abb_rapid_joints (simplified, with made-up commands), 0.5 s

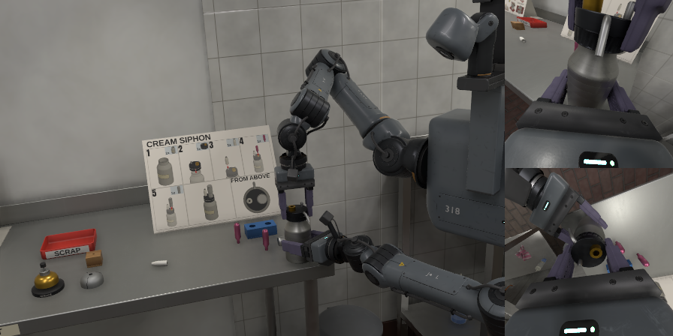R joints 20 129 -4 139 -71 38 -94, 272 -402 984, -1 1 -100, 78 -63 -1, 57. L joints 66 -10 -98 92 0 -15 -113, 272 -407 900, -2 -99 -14, -100 2 0, 70. Torso joints 255. Base. Camera 1165 421 1504, -64 -70 -31, -72 69 -8
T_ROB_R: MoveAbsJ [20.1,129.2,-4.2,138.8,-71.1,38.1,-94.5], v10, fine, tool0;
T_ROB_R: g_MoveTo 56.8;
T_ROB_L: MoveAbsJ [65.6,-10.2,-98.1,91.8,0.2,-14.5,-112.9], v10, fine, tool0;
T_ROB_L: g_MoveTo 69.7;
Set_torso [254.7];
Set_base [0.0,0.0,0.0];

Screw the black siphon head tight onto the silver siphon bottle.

T_ROB_R: MoveAbsJ [20.2,129.6,-4.7,139.5,-70.2,37.2,-30.3], v10, fine, tool0;
T_ROB_R: g_MoveTo 46.9;
T_ROB_L: MoveAbsJ [65.7,-10.3,-98.0,91.9,-0.1,-14.7,-112.7], v10, fine, tool0;
T_ROB_L: g_MoveTo 59.9;
